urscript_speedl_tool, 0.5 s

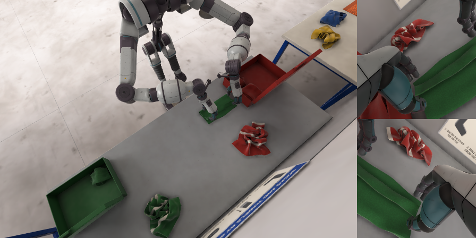R 138 1097 560, -5 100 6, 63 8 -77, 55, tips 21 20 153, 30 96 155, 6 96 155. L 316 1096 673, -3 100 8, -45 -8 89, 55, tips 21 -20 153, 30 -95 154, 6 -96 155. Base. Camera 1988, -6 90 42, 100 7 0

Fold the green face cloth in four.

speedl(in_tool([-0.001, -0.004, -0.003, -0.14, 0.00, 0.00]), a=5) # right
rq_move(137) # right
set_thumb([0.000, 0.000, 0.000]) # right
set_index([0.000, 0.000, 0.000]) # right
set_middle([0.000, 0.000, 0.000]) # right
speedl(in_tool([0.001, 0.005, -0.004, 0.15, 0.00, 0.00]), a=5) # left
rq_move(136) # left
set_thumb([0.000, 0.000, 0.000]) # left
set_index([0.000, 0.000, 0.000]) # left
set_middle([0.000, 0.000, 0.000]) # left
set_base([0.000, 0.000, 0.000])
